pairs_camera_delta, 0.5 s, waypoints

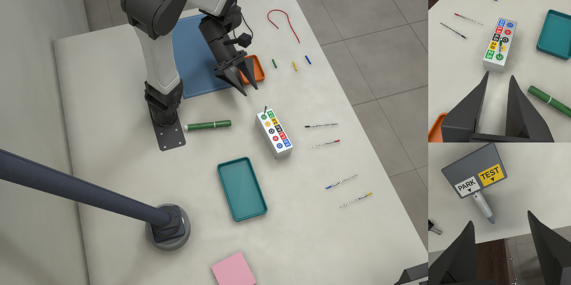R 361 303 731, 1 39 92, -28 -89 37, 75. L 88 -134 980, 48 84 24, -84 52 -13, 30. Camera 918, 0 -43 -90

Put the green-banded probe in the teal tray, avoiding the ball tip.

L: position x=+31 y=+42 z=-14 rotation rx=-5.4 ry=-3.6 rz=-1.2 grip=-8
